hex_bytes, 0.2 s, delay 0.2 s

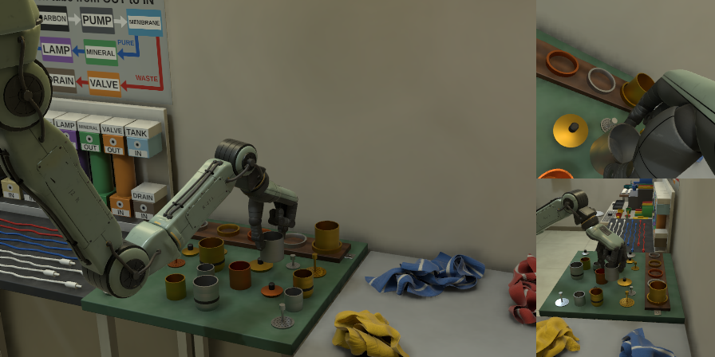R -20 789 1687, -1 100 -1, 66 1 75, 31, tips 20 21 148, 19 89 150, 8 54 76, -13 51 67. Base. Camera 895, -1 36 93, 100 4 0

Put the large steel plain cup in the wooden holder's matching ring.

8FFA23800800800800DBF800800800800800800800800800800800800800800800
